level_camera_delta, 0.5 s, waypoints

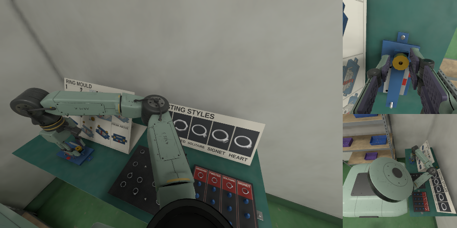R -413 459 290, 0 100 0, -17 0 -98, 33. Base. Head 20 42. Camera 1336, 0 67 74, 100 0 0

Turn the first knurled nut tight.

R500499500500604500467 B500500500 E499500
